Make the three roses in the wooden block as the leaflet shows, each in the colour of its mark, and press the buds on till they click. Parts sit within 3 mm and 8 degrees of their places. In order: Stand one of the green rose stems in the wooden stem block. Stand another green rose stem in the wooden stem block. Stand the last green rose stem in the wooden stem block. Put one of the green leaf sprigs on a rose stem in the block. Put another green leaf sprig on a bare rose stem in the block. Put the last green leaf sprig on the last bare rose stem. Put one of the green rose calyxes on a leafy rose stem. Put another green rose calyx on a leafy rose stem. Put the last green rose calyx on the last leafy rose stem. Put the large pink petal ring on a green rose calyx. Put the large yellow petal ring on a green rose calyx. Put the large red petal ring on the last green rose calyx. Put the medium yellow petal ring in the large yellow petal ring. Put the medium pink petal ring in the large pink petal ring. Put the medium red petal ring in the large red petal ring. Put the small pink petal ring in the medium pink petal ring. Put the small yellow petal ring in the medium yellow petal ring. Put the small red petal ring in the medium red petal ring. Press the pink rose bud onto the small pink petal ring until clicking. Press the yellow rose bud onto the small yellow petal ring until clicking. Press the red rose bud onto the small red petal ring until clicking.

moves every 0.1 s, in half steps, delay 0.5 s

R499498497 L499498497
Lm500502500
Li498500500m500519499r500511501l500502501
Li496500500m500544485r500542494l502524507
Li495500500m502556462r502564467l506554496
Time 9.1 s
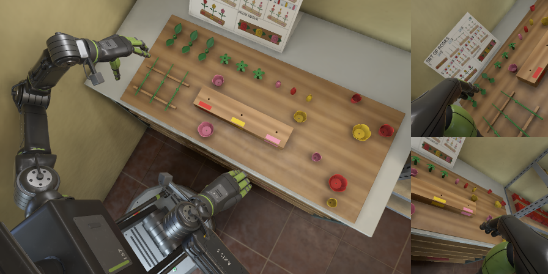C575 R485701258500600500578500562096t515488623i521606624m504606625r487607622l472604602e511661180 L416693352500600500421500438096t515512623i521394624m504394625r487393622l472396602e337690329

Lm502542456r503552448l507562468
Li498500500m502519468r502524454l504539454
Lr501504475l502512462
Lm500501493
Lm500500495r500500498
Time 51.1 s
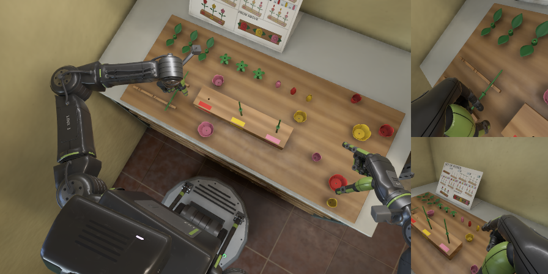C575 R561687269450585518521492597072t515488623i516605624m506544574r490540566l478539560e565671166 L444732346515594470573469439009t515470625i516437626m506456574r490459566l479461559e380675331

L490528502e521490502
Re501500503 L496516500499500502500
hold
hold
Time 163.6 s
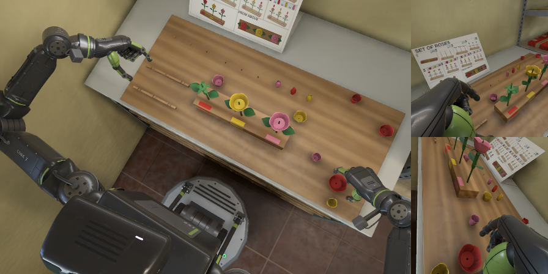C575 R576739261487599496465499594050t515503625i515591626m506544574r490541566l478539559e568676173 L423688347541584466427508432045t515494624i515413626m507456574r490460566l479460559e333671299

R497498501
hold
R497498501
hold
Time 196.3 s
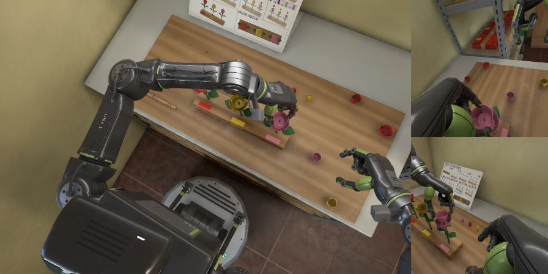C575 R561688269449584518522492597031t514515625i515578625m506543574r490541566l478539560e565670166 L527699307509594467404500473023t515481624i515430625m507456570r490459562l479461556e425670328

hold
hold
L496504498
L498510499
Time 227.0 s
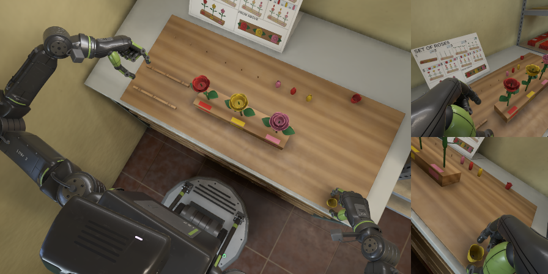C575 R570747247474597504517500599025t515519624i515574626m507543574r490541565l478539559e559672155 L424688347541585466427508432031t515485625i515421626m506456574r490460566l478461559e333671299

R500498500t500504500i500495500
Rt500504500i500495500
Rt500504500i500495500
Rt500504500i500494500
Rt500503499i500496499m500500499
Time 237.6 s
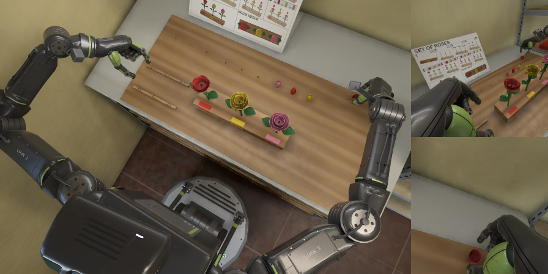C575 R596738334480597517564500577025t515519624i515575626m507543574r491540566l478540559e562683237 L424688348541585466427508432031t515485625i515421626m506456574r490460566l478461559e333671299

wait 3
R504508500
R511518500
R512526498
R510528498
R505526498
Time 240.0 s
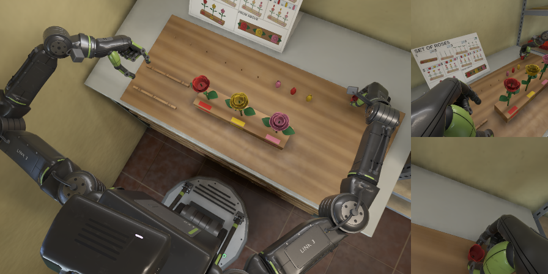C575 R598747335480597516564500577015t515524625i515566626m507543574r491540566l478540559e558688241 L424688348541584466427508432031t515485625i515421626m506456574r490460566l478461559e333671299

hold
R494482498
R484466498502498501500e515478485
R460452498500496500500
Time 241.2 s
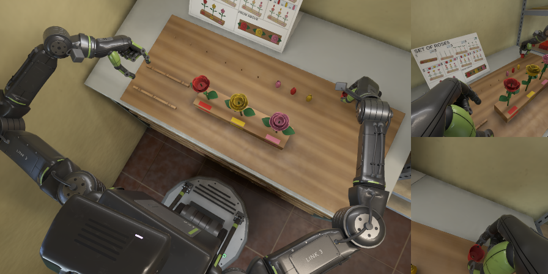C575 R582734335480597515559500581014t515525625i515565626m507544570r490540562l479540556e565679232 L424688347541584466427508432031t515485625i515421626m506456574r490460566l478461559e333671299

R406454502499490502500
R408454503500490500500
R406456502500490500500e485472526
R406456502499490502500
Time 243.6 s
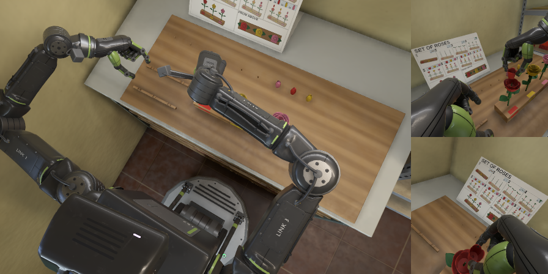C575 R471695341475597507526500597014t515525625i515565626m507544570r490540562l479540556e536656263 L424688348541585465427508432031t515485625i515421626m506456574r490460566l478461559e333671299

hold
hold
R502498496
hold
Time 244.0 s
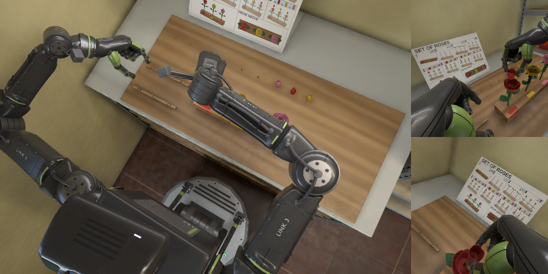C575 R471695341475597507526500597014t515525625i515565626m507544570r490540562l479540556e536656264 L423688348541584466427508432031t515485625i515421626m506456574r490460566l478461559e333671299

R502496496
hold
R502498496
R502498496
R500500496
R495502491
R489506489
R489508489
R493508491e497498501
R496508494e497498501
R499508497
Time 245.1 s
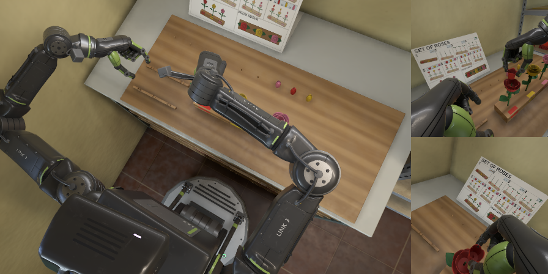C575 R470696340475597507526500597014t515525625i515565626m507544570r490540562l479540556e536656263 L423688348541584465427508432031t515485625i515421626m506456574r490460566l478461559e333671299

R501508498
R502508496
R502508496
R501506498
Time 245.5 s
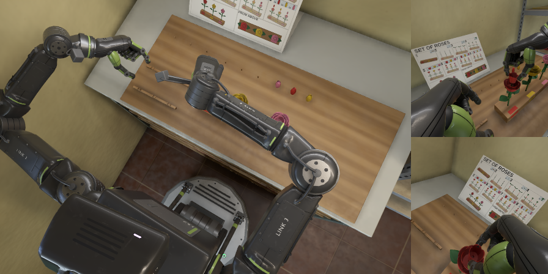C575 R468698339475597507526500597014t515525625i515565626m507544570r490540562l479540556e536656264 L423688348541584466427508432031t515485625i515421626m506456574r490460566l478461559e333671299

R501502498
hold
Rt499505499r500501499l500500499
hold
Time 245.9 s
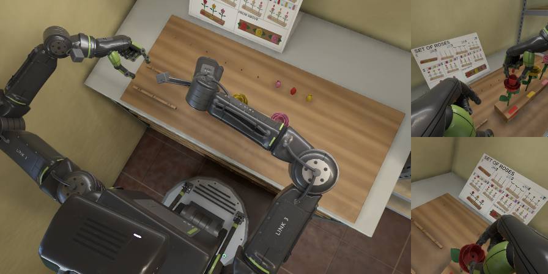C575 R468700339475597507526500597014t515525625i515565626m507544570r490540562l479540556e536657264 L423688348541584465427508432031t515485625i515421626m506456574r490460566l478461559e333671299

R502500496
R503506497
R505508498t500503499i500497499
R503504497t501500500i500499500
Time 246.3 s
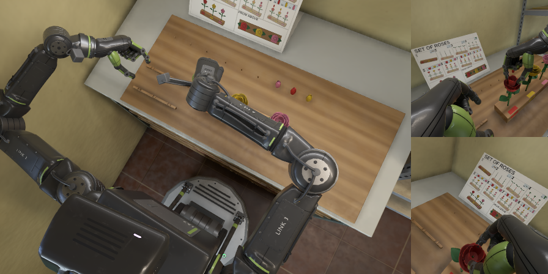C575 R468701339475597507526500597014t515525625i515565626m507544570r490541562l479540556e536658264 L423688348541584465427508432031t515485625i515421626m506456574r490460566l478461559e333671299

Rt500498500i500502500
Rt500496500i500505500
Rt500494500i500509500m500500501r500500501l500500501
Rt500496500i500507500m500500502r500500502l500500502
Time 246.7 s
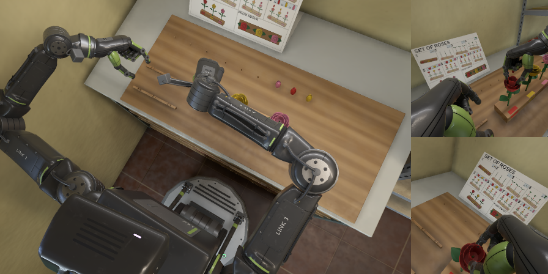C575 R469703339475597507526500597015t514524624i515565626m507544570r490541561l478540556e536658264 L423688348541584466427508432031t515485625i515421626m506456574r490460566l478461559e333671299

Rt501500500i500503500
Rt500502500m499500503r499500502l500500502
Rr499500502
Rl500500502
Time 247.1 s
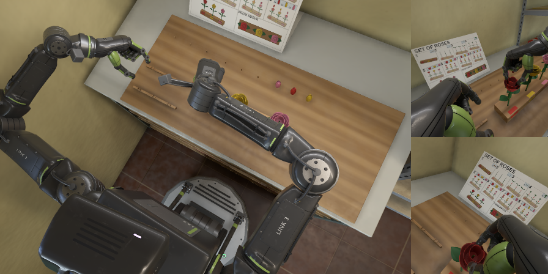C575 R469703339475597507526500597021t515521625i515570626m507544570r490541562l478540556e536659264 L423688348541584465427508432031t515485625i515421626m506456574r490460566l478461559e333671299

Rm500500501l501500501
Rr500499501
hold
R501496498
R501492498
R502490496
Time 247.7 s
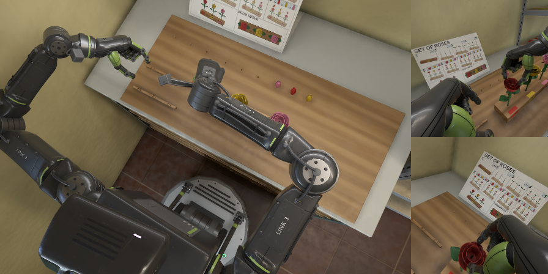C575 R469703339475597507526500597022t515521625i515573626m506543574r490541565l479540559e536659264 L423688348541584466427508432031t515485625i515421626m506456574r490460566l478461559e333671299

hold
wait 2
Rt500499500i500501500m500500501
Rt500493501i501509501m500501510
Rt500481501i502520501m499513534
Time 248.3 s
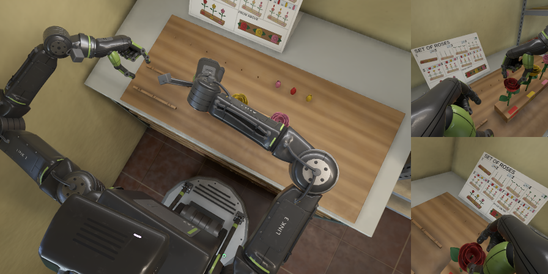C575 R469702339475597507526500597022t515521625i515573626m506543574r490540566l479540559e536658264 L423688348541584466427508432031t515485625i515421626m506456574r490460566l478461559e333671299

Rt500473500i505527499m499543548
Rt500474498i505521498m499558540
Ri506513497m501544519
Rm501524501
Ri503503499m501511499
hold
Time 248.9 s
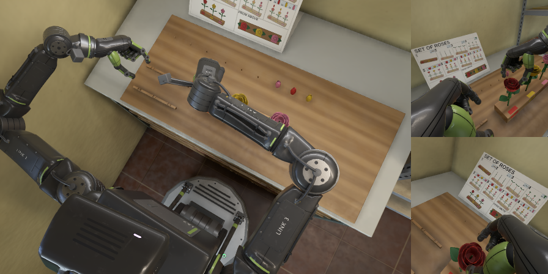C575 R469702339475597507526500597055t515504626i517592627m505555608r490540566l479540559e536658264 L423688348541584466427508432031t515485625i515421626m506456574r490460566l478461559e333671299

hold
hold
hold
R511484500498496499500t500515501i500490500m500490499
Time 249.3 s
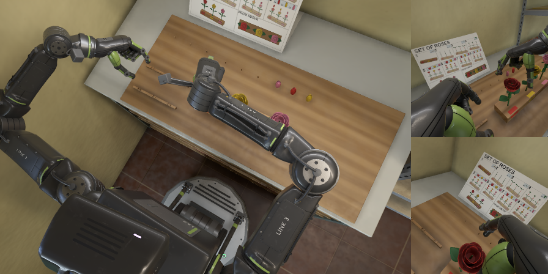C575 R469702339475597507526500597096t515489623i523602625m506602625r490540566l479540559e536658264 L423688348541584465427508432031t515485625i515421626m506456574r490460566l478461559e333671299

R527472503499492497500t500516501i500488500m500488499
R559470509502486496500t500514501i500489500m500488500
R587474515500480494500t500511500i500489500m500487501
R603484517500478494500t500513500i500487500m500487500e542506468
R606496516500478494500t500513500i500488500m500488500e539512469
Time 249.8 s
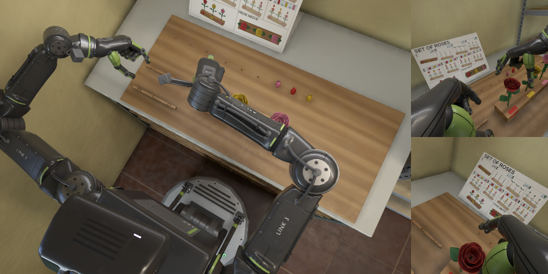C575 R470701339475597506525500597096t515491624i524602625m506604625r490540566l479540559e537658263 L423688348541584465427508432031t515485625i515421626m506456574r490460566l478461559e333671299

R603508517500478494500t500511500i500489500m500488500e532522474
R601518518501478492500t500509500i500488500m500488500e522526483
R600528516501478492500t500498500i500499500m500499500e519532486
R598538515500478494500t500502499i500498499m500499499r500500499l500500499e513534490
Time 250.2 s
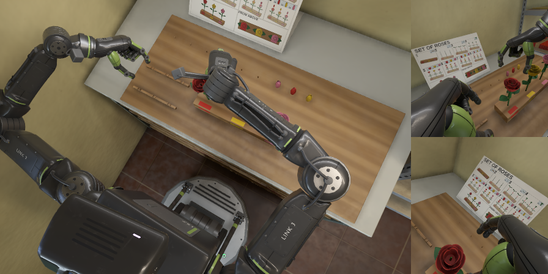C575 R487696342479598503511499599061t515509625i524585626m506587626r490540566l479540559e545658257 L424688348541584466427508432031t515485625i515421626m506456574r490460566l478461559e333671299

R592550514501478492500t500503500i500497500m500496500r500500501l500499500 Le500498500
R582566512501478492500t500504500i500495500m500495500
R567576511503478493500t500504500m500496500r500500501
R552590506501480492500t500503500
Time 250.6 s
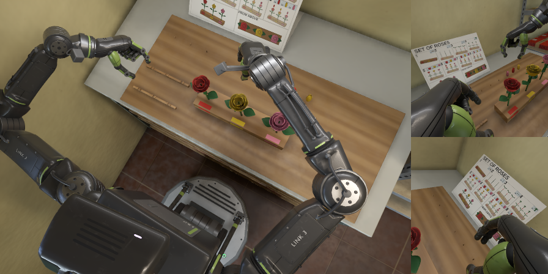C575 R507699346483599500497499600038t515521625i524572626m506574625r490540566l479540559e551664253 L423688348541584465427508432031t515485625i515421626m506456574r490460566l478461559e333671299

R534590506501480492500t500504500i500499500m500499500r500500498l500501498
R521584502500480494500t500502500r500500499l501500500
R510566498502488496500t500499500m500499500r501500500
R503544497r500500501
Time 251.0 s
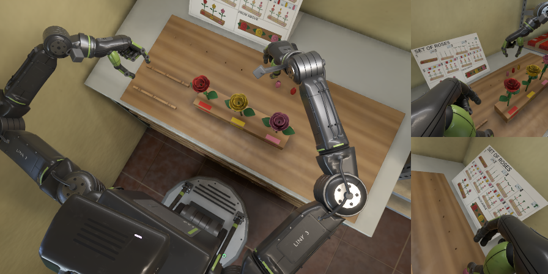C575 R528715350488599498478499597033t515523624i524570625m506571625r490540566l478539559e551673253 L424688348541585466427508432031t515485625i515421626m506456574r490460566l478461559e333671299

R502520496t500499500l500500501
hold
hold
R499498497
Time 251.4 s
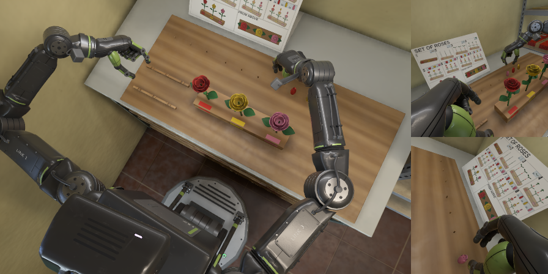C575 R533732351493600497466501594029t515526624i524569625m506570625r490540565l479539559e548683255 L423688348541584466427508432031t515485625i515421626m506456574r490460566l478461559e333671299

hold
hold
hold
R499498497
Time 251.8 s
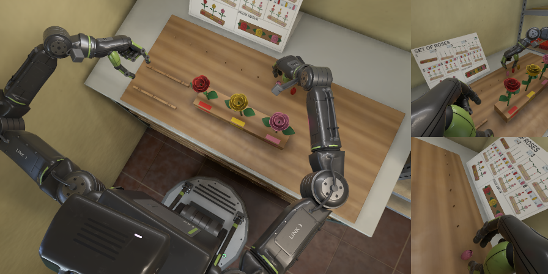C575 R534736351493600497465500594030t515524624i524569625m506570625r490540566l479539560e548684255 L423688348541584466427508432031t515485625i515421626m506456574r490460566l478461559e333671299

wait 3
R500508500
R500520504
R500528504
R501530503
R500526500
R501522498
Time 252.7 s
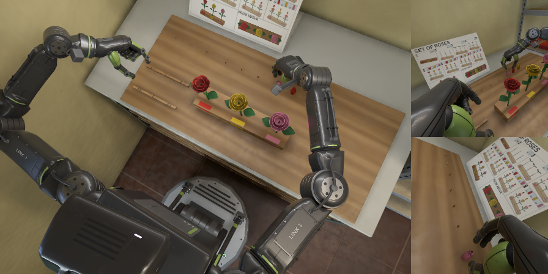C575 R533737351493600497465500594030t515524624i524569625m506570625r490540566l479539560e547685255 L423688348541584466427508432031t515485625i515421626m506456574r490460566l478461559e333671299

hold
hold
Rt500505500i500495500m500496500
R502498496
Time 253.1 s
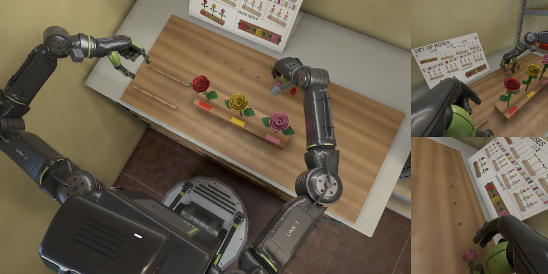C575 R533743352493600497465500594030t515524624i524569625m506570625r490540566l479539560e545688257 L423688348541584465427508432031t515485625i515421626m506456574r490460566l478461559e333671299

Rt500505500i500495500m500496500
Rt500505500i500495500m501495500
R499498497t500504500i500495500
Rt500504500i500495500m500495500
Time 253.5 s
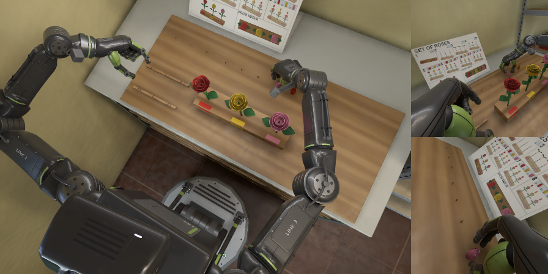C575 R533745352493600497465500594030t515524624i524569625m506570625r490540566l479539560e544689257 L424688348541584466427508432031t515485625i515421626m506456574r490460566l478461559e333671299

Rt500504500i500495500m500495500
Rt500505500i500495500m500495500
Rt500499500i500499500m500495500
Rm500497500
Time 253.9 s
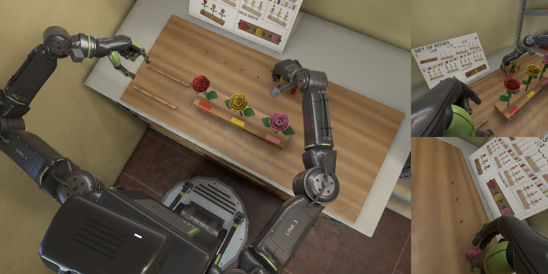C575 R533745352493600497465500594016t515532624i524561625m507563625r490540566l479539560e544689257 L423688348541584466427508432031t515485625i515421626m506456574r490460566l478461559e333671299

Rt501506498i499496499m500499499
Rt501513496i499494498m500498498r500500497l500501498
Rt501512497l501500497
Rr500500497l501501497
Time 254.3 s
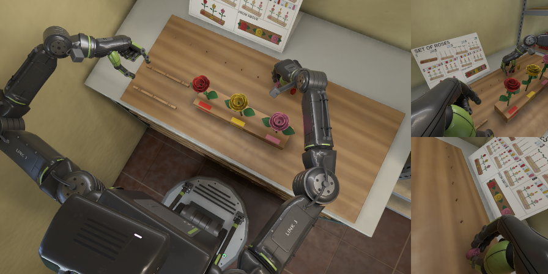C575 R533745352493600497465500594010t515533625i524558626m507559625r490540566l479539560e544689257 L423688348541584466427508432031t515485625i515421626m506456574r490460566l478461559e333671299

Rt502509498r500500497l501501497
Rm499496499r500500497
Rl500500498
R502496496r500500497l500500498
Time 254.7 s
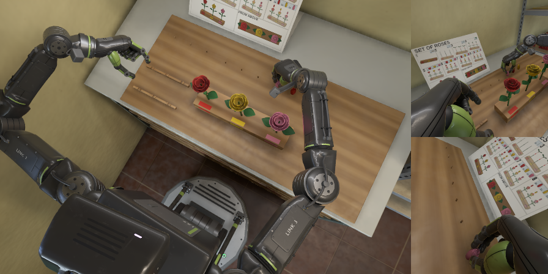C575 R533745352493600497465500594008t515534624i524557626m507558625r490540565l478539559e544689257 L423688348541584466427508432031t515485625i515421626m506456574r490460566l478461559e333671299

R502484496
R500464496r500501497l500501498
R499438487e522464490
R497420475500502500500
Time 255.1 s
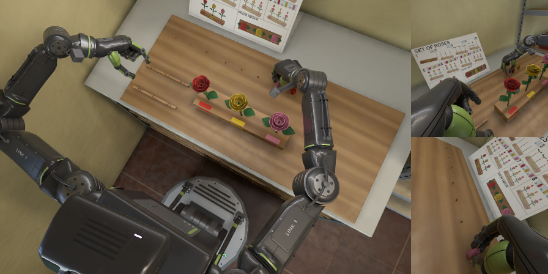C575 R533745352493600497465500594008t514535624i524557626m506558625r490540561l479540555e544689257 L423688348541584466427508432031t515485625i515421626m506456574r490460566l478461559e333671299

R495412461500504500500
R495410450t502510497i498493498m500497498r500501499l500501499
R495412444500502500500t502511497m500496498
R493416439500504500500t502512496i498492497r500501499
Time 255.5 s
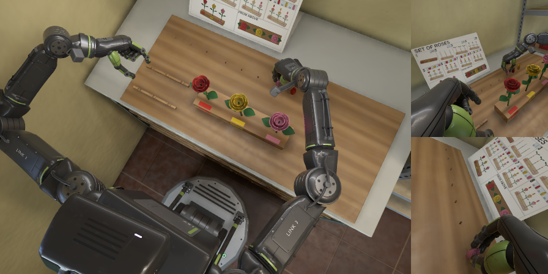C575 R533738351493600497465500594008t515535624i524557626m506557625r490541558l478541553e547685255 L423688348541584465427508432031t515485625i515421626m506456574r490460566l478461559e333671299

R492418436r500501499l500500499e533456451 Le501502503
R491420433499502502500
R491424429497504501500r499501499
R492426425
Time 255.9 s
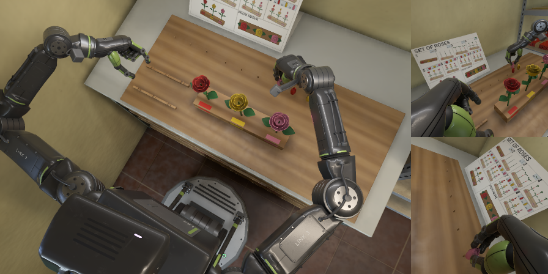C575 R532721343494600498467500595008t515535624i524557626m506557625r490541557l478542552e557676246 L423688348541584465427508432031t515485625i515421626m506456574r490460566l478461559e333671299

R491430423499502502500
R490440420499502502500
R491462429499502502500e516482452
R493484443e512486455
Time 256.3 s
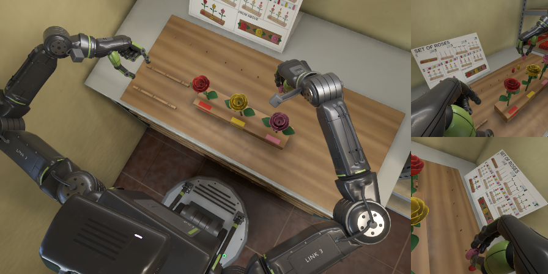C575 R530702327494600498471500596007t514535624i524557626m506557625r490542556l478542551e564667234 L423688348541584465427508432031t515485625i515421626m506456574r490460566l478461559e333671299

R498508464498502499500e508500471
R499522482
R500516494
R501504498499500502500
